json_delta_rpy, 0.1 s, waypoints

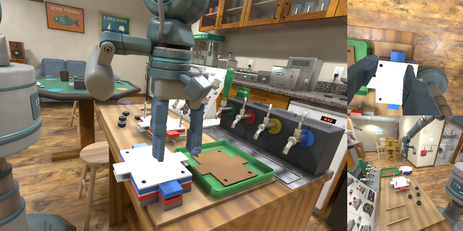R 381 -578 132, 1 1 -100, -97 24 0, 51. Camera 228 -828 295, 53 79 -30, 84 -53 10

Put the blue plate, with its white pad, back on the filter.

{"arm": {"position": {"x": -1.6, "y": -14.3, "z": -45.2}, "rotation": {"roll": -0.6, "pitch": 0.2, "yaw": 9.8}}}
